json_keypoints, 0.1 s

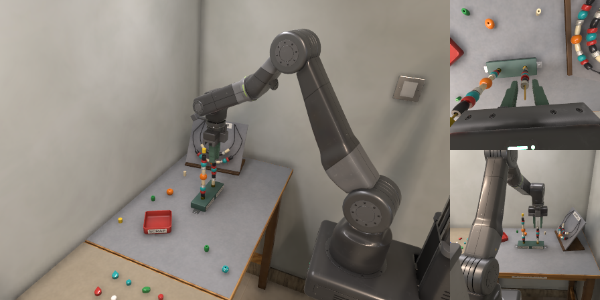R 595 -191 156, 0 0 -100, 1 -100 0, 28. Base. Camera 162 775 748, 33 -82 -47, -91 -40 5
{"arm": {"points": [595.1, -191.8, 276.0, 594.7, -167.3, 156.1, 595.1, -215.3, 155.9]}, "base": [0.0, 0.0, 0.000]}

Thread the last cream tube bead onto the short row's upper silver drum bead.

{"arm": {"points": [600.3, -192.3, 275.6, 600.0, -167.9, 155.7, 600.4, -216.0, 155.5]}, "base": [-0.2, 0.1, 0.000]}
